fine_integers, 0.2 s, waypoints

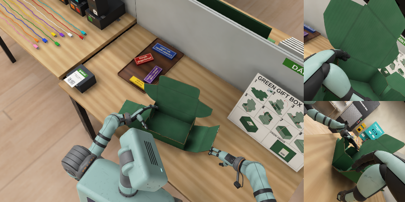R 416 -230 109, 11 39 -91, 21 89 40, 57, tips 13 5 104, 18 73 105, 3 74 106. L 471 126 86, 8 -99 -12, -99 -7 -7, 81, tips 20 24 95, 18 -103 95, 6 -105 95. Base. Camera -116 -202 1356, 45 26 -85, 48 -88 -1
41579,-23033,10882,3580,29931,6287,5663,1316,467,10433,1778,7338,10547,345,7441,10581,47144,12604,8592,13268,-13103,12541,8060,2004,2410,9542,1787,-10341,9508,592,-10548,9535,0,0,0

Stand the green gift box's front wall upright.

46128,-24159,9776,4063,29803,6689,5676,1303,457,10420,1803,7259,10536,297,7438,10498,47270,12634,8185,13198,-13075,12579,8060,1286,2495,9489,1780,-10360,9496,316,-10464,9584,-2,-8,-1
